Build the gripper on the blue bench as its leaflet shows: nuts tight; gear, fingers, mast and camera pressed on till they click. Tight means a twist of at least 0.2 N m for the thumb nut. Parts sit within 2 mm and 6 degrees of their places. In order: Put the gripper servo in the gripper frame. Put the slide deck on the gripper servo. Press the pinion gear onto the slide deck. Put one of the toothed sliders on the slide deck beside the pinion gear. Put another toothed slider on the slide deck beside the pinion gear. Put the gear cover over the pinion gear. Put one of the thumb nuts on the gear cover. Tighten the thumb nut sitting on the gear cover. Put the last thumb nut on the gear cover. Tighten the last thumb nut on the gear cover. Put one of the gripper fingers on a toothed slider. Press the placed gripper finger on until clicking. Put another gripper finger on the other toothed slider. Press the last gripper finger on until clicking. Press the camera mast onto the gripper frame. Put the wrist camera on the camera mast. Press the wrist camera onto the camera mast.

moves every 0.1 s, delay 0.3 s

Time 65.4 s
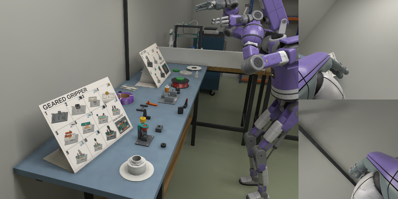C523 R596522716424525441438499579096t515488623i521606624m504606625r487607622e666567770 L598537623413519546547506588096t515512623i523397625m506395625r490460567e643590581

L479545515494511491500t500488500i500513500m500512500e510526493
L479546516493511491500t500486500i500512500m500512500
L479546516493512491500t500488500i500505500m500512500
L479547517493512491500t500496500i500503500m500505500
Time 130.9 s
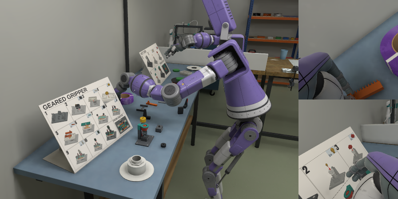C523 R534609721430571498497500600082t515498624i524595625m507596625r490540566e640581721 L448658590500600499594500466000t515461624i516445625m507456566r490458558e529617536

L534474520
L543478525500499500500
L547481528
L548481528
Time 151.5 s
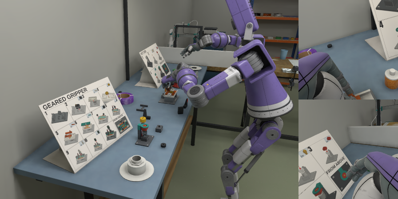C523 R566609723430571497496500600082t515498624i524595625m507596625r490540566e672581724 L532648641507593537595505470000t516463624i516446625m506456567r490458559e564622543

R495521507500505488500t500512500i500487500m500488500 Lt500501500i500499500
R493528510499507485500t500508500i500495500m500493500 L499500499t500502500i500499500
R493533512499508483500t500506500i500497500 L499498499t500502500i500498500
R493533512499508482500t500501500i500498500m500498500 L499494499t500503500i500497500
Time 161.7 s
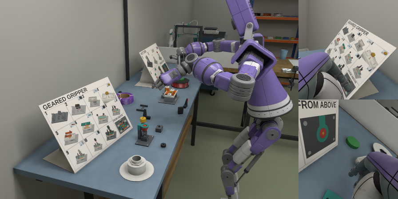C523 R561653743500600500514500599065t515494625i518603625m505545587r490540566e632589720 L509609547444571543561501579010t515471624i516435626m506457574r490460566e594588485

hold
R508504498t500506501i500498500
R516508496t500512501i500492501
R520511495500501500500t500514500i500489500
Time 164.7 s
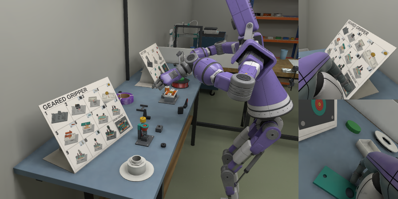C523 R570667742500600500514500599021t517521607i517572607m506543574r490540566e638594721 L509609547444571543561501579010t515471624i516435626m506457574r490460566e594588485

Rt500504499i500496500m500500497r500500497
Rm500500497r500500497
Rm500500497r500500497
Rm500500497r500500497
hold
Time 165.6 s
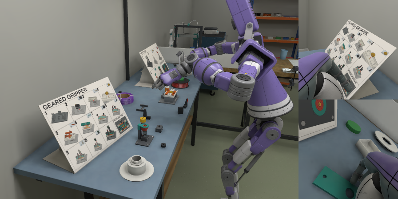C523 R570667741500600500514500599021t517522606i517571607m506543567r490540560e638594721 L509609547444571543561501579010t515471624i516435626m506457574r490460566e594588485

R500481498500499500500
R499475495500498500500
R495469485500494500500
R491466473500490500500
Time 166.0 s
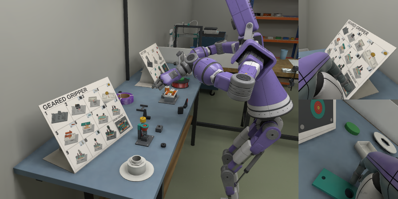C523 R570664741500600500514500599021t517522606i517571608m506544565r490542558e638593721 L509609547444571543561501579010t515471624i516435626m506457574r490460566e594588485

R488466463500486499500e498485501
R487468457500484499500
R485471454500483500500
R485475452499482500500
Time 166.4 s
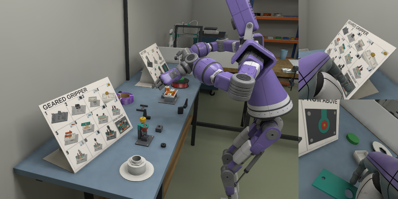C523 R567650733499600500503500600021t517522606i517571608m506544565r490542558e640589722 L509609547444571543561501579010t515471624i516435626m506457574r490460566e594588485

R485483452499481499500
R484491449499481500500
R483497447500480500500i501495498
R483499448500480500500
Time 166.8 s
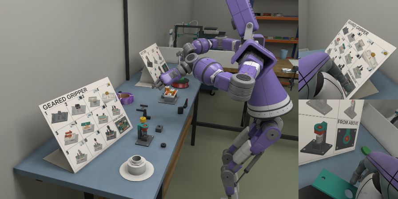C523 R561639713500600500477500597021t517522606i517571608m506544565r490542558e636585721 L509609547444571543561501579010t515471624i516435626m506457574r490460566e594588485

R483500447500480500500
R484500448499481500500
R484501447499480500500e473498485
R483500448499480500500
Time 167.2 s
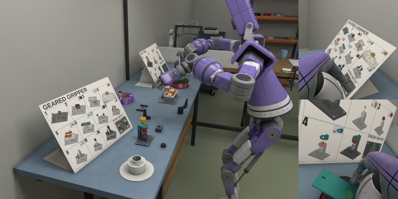C523 R555637693500600501453499588021t517522606i517571608m506544565r490542558e626585718 L509609547444571543561501579010t515471624i516435626m506457574r490460566e594588485

R483500447500480500500
R484500448500480500500
R484500447499480500500
R484500450499481500500
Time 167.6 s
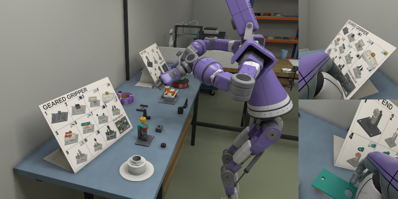C523 R547637668500600500427500568021t517522606i517571608m506544565r490542558e614584711 L509609547444571543561501579010t515471624i516435626m506457574r490460566e594588485

R484503451499481500500
R486506457500483501500
R491512470500489501500
R496516487499495501500
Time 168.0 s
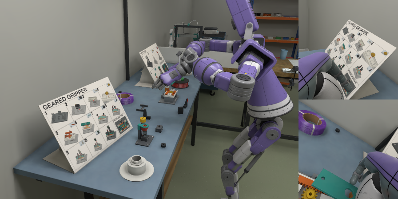C523 R540637646501600500410501544021t517522606i517571608m506544565r490542558e603585701 L509609547444571543561501579010t515471624i516435626m506457574r490460566e594588485

R499514497
R500511500
R500506500500500500500
hold
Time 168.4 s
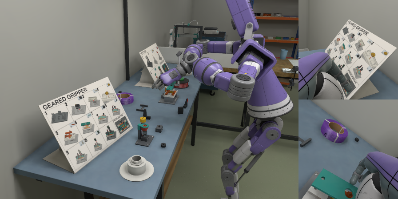C523 R537643635500600500405500531021t517522606i517571608m506544565r490542558e597587694 L509609547444571543561501579010t515471624i516435626m506457574r490460566e594588485

hold
hold
R500500500499500502500
R500500500497500503500
R501501501495500505500
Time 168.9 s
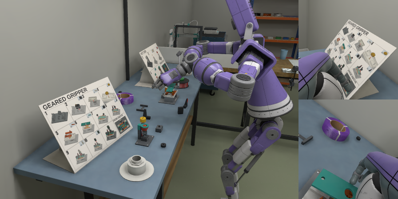C523 R537645635500600500405500531021t517522606i517571608m506544565r490542558e597589694 L509609547444571543561500579010t515471624i516435626m506457574r490460566e594588485

R501502502495500506500
R501504501496500505500
R500505500497500503500
R500506500
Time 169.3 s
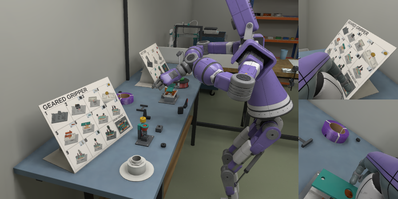C523 R537645635495600496405497531021t517522606i517571608m506544565r490542558e599590696 L509609547444571543561500579010t515471624i516435626m506457574r490460566e594588485

R500506500
R500505500
R500504500
hold
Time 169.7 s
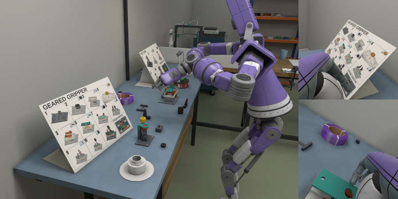C523 R537647635491599491405494531021t517522606i517571608m506544565r490542558e601593698 L509609547444571543561501579010t515471624i516435626m506457574r490460566e594588485

hold
hold
R500501500
R500502500
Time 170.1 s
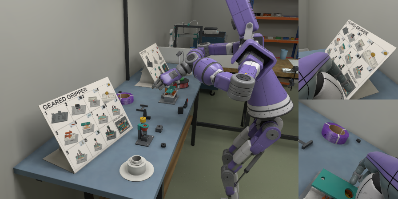C523 R537648635491599491405494531021t517522606i517571608m506544565r490542558e601594698 L509609547444571543561501579010t515471624i516435626m506457574r490460566e594588485

R500504500499500500500
R500505500
R500506501
R500506500
R500505500
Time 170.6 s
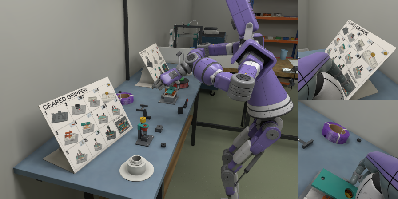C523 R537650635491599491405494531021t517522606i517571608m506544565r490542558e601594698 L509609547444571543561501579010t515471624i516435626m506457574r490460566e594588485

R500503500
hold
hold
hold
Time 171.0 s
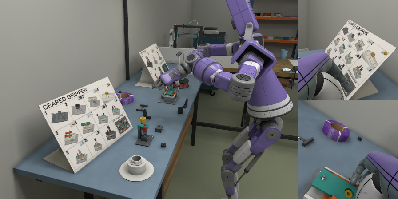C523 R537652635491599491405494531021t517522606i517571608m506544565r490542558e601596698 L509609547444571543561501579010t515471624i516435626m506457574r490460566e594588485

R500501500
R500502500
hold
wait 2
Lt500501500i500498500m500500501
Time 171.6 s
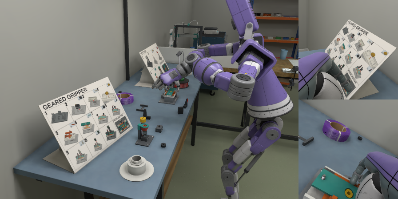C523 R537653635491599491405494531021t517522606i517571608m506544565r490542558e602596698 L509609547444571543561501579010t515471624i516435626m506457574r490460566e594588485

Lt500510502i500488502m499499510
Lt500524502i501475502m498485535
Lt500534499i504468499m499463546
Lt500530497i508473497m499443536
Lm502458514
Lm502474501
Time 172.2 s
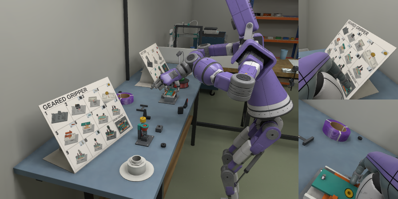C523 R537653635491599491405494531021t517522606i517571608m506544565r490542558e602596698 L509609547444571543561501579029t515482626i516421628m505455590r490460566e594588485

hold
hold
hold
hold
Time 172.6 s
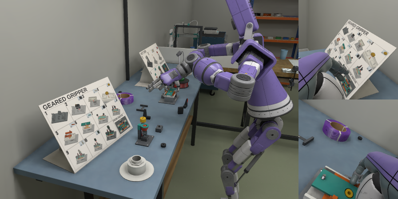C523 R537653635491599491405494531021t517522606i517571608m506544565r490542558e602596698 L509609547444571543561501579096t515511623i523395624m506399626r490460566e594588485

hold
Rt500501500i500497499 L501503496499498498500t500492501i500507501m500505500
Rt500501500i500499500 L502508490498495496500t500486501i500513501m500511500
Rt500499500i500501500 L502513483497490493500t500486500i500514500m500513500
Rt500498500i500502500 L503518478495486491500t500488500i500511500m500513500
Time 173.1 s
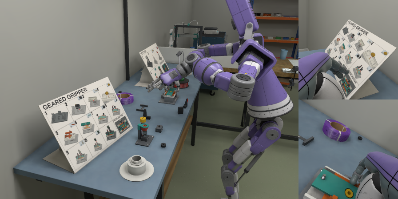C523 R537653635491599491405494531021t517522606i517571608m506544565r490542558e602596698 L509609547444571543561501579096t515512623i524395624m506394625r490460566e594588485

R500498500t500497500i500503500 L504521475494485490500t500488500i500512500m500512500
R500494500t499495501i499505500m500500502r500499502 L504522473494484489500t500486500i500512500m500512500
R501486501t499496500i499505499m500499505r500499505 L504521472495484489500t500488500i500512500m500512500e492509507
R502480502m500500506r500499506 L504521474496484489500t500496500i500505500m500511500e492509507
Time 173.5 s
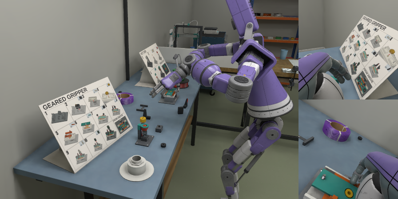C523 R537653635491599491405494531022t517521607i517572608m506544565r490542558e602596698 L510615540446577532550499587070t515495624i524411625m506409625r490460566e593591486

R503475507499502501500i500501500m500500506r500499505 L503521473496484488500t500498500i500504500m500505500e492509507
R505474515498505501500m500500504 L503522473497484488500t500498500m500503500
R509476526495509502500m500500503r500500502 L503521473497484488500t501500500i500501500m500501500
R513481535493513503500 L504522473498484488500t501495499i500503499m500504499r500500499
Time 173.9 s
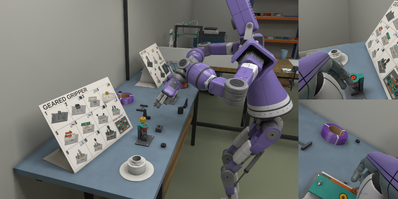C523 R537647635490599491405494531029t516516607i516578607m506544569r490541562e602593699 L512624527454587515528499596042t515482624i524425625m506424625r490460566e590595488

R514483540492516503500 L503521473499484488500t500499500i500501500m500501500r500500501
R515485543492517503500 L503522472500484488500t500495500i500503500m500502500r500500499
R515486543492516504500 L503522472501485489500t499501501i500499501m500499501r500500501e494504505
R515486544492517505500 L503522470502484488500i500499500e493499504
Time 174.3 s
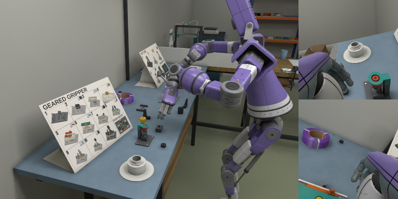C523 R541637645485598485410493543030t516516607i516578608m506544574r490540566e610589707 L514634515468595502505499600037t515480624i523427625m506428625r490460566e587599491

R515485543492517505500e538493518 L503521470502484488500t500502500e491498506
R515485543493517505500 L503521472502485489500m500499500e489499508
R515485543493517506500 L502517479501488491500e493501507
R515487543494517507500 L501511486501492494500e494501506
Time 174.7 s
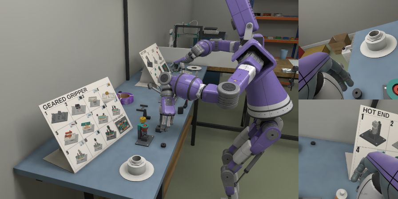C523 R546630664475594478424495565030t516516607i516578608m506544574r490540566e625588717 L516644503486599499481499598036t515479625i524428626m506428625r490460566e584601493

R514487544494517507500 L501505493
R513485543495516507500 L500501498500499500500
R514486542496516508500
R515486541496517508500
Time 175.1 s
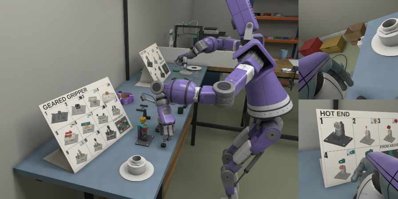C523 R553623685459588477446497584030t516516607i516578608m506544574r490540566e642585723 L518651493500600500463500593037t515479624i524428625m506427625r490460566e581601496

R516486542496517508500
R517486541497517509500
R516487539498517509500
R515487536498515508500
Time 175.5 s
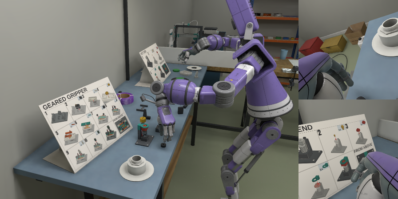C523 R558617701446582482465498594030t516516607i516578608m506544574r490540566e657584725 L518651493500600500463500593037t515479624i524428625m506427625r490460566e581601496

R511490528498512506500
R507494519499508504500
R504497510500504502500
hold
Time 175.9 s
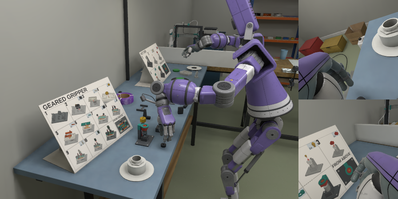C523 R565611720432573494491499600030t516516607i516578608m506544574r490540566e669582724 L518651493500600500463500593037t515479624i524428625m506427625r490460566e581601496

hold
hold
L500507500500501500500
L500514500
L500520500500502500500
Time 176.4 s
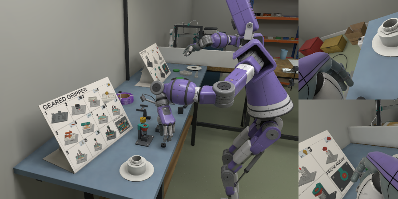C523 R566609723429571497496500600030t516516607i516578608m506544574r490540566e672581724 L518651493500600500463500593037t515479624i524428625m506427625r490460566e581601496

L500522500500502500500
L500518500
L500511500
hold
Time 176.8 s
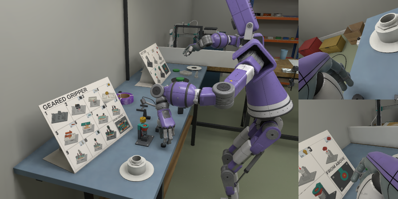C523 R566609723429571497496500600030t516516607i516578608m506544574r490540566e672581724 L518655493500600500464500593037t515479624i524428625m506427625r490460566e581602497

hold
hold
Lt500495500i500504500m500505500
hold
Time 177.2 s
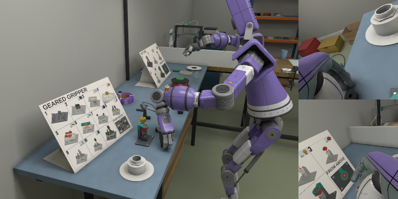C523 R566609723429571497496500600030t516516607i516578608m506544574r490540566e672581724 L518662493500600500465500594037t515479624i524428625m506427625r490460567e581604498

Lt500495500i500504500m500505500
Lt500496500i500505500m500505500
Lt500496500m500505500
Lt500496500i500505500m500506500
Lt500496500i500505500m500506500
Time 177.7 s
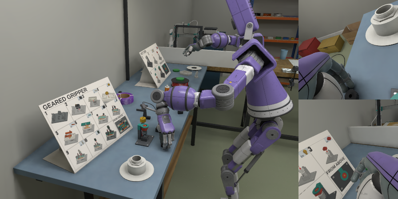C523 R566609723429571497496500600030t516516607i516578608m506544574r490540566e672581724 L518662493500600500465500594028t515474624i524432625m506432625r490460567e581604497

Lt500501500i500505500m500501500
Lt500493498i500502499m500503498r500500499
Lt501486496i499503498m500505497r500500497
Lt501483495i499505498m499506497
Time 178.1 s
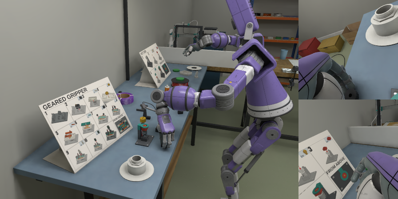C523 R566609723429571497496500600030t516516607i516578608m506544574r490540566e672581724 L518662493500600500465500594020t515472625i524436626m506437626r490460567e581604497

Lm499507497r500500497
Li499508498r500500497
Lt500489497i499507498m500506498r500500497
Lr500500497
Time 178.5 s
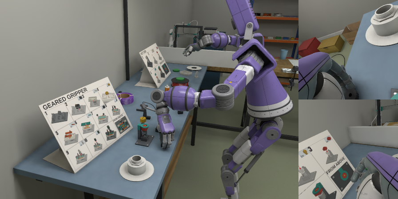C523 R566609723429571497496500600030t516516607i516578608m506544574r490540566e672581724 L518662493500600500465500594017t516470624i524437625m506438625r490460564e581604497

Lr500499497
Lr500499497
L500499500
L500496500r500499498
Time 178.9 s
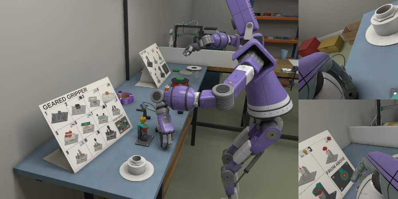C523 R566609723429571497496500600030t516516607i516578608m506544574r490540566e672581724 L518662493500600500465500594017t516469624i524437625m506439625r490460560e581604497

L500490500
L500483500
L500478505500503500500
L502477513500506500500
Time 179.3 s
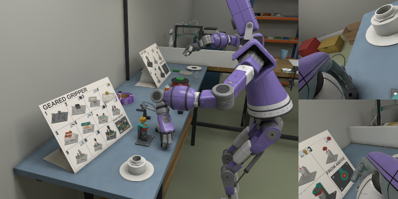C523 R566609723429571497496500600030t516516607i516578608m506544574r490540566e672581724 L518661493500600500465500594017t516470624i524437625m506439625r490458557e581604497

L504481525500510500500e501491496
L505487536500515500500e499490497
L507493544500518499500r500499499e498492499
L508495547500519499500t500487496i499508497m500507497e495493502
